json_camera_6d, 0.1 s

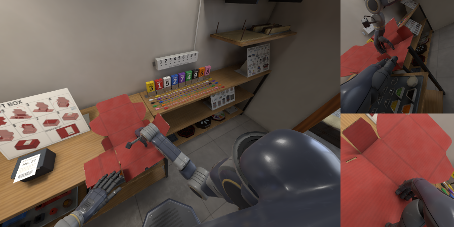R -177 175 719, -1 69 72, -64 -56 53, 65, tips 15 6 124, 21 87 125, 4 85 124, -13 87 122, -28 89 109. L -278 390 527, 11 48 87, -37 83 -42, 29, tips 56 -104 75, 26 -143 98, 4 -154 102, -18 -145 98, -39 -122 85. Base. Head -28 46. Camera 1475, 0 -70 -72
{"right": {"position": [-0.177, 0.175, 0.719], "rotation": [-0.768, 0.458, -0.448, -0.641, -0.555, 0.530], "gripper": 0.065, "thumb": [0.015, 0.006, 0.124], "index": [0.021, 0.087, 0.125], "middle": [0.004, 0.085, 0.124], "ring": [-0.013, 0.087, 0.122], "little": [-0.028, 0.089, 0.109]}, "left": {"position": [-0.278, 0.390, 0.527], "rotation": [0.924, 0.275, -0.265, -0.367, 0.832, -0.417], "gripper": 0.029, "thumb": [0.056, -0.104, 0.075], "index": [0.026, -0.143, 0.098], "middle": [0.004, -0.154, 0.102], "ring": [-0.018, -0.145, 0.098], "little": [-0.039, -0.122, 0.085]}, "base": [0.000, 0.000, 0.000], "head": [-0.485, 0.803]}

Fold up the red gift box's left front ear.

{"right": {"position": [-0.175, 0.186, 0.726], "rotation": [-0.767, 0.460, -0.448, -0.642, -0.538, 0.547], "gripper": 0.064, "thumb": [0.015, 0.008, 0.124], "index": [0.021, 0.086, 0.125], "middle": [0.004, 0.087, 0.125], "ring": [-0.013, 0.087, 0.122], "little": [-0.028, 0.090, 0.109]}, "left": {"position": [-0.251, 0.378, 0.551], "rotation": [0.899, 0.311, -0.307, -0.427, 0.776, -0.464], "gripper": 0.030, "thumb": [0.055, -0.103, 0.075], "index": [0.027, -0.144, 0.096], "middle": [0.004, -0.153, 0.101], "ring": [-0.018, -0.145, 0.098], "little": [-0.039, -0.123, 0.085]}, "base": [0.000, 0.000, 0.000], "head": [-0.485, 0.803]}
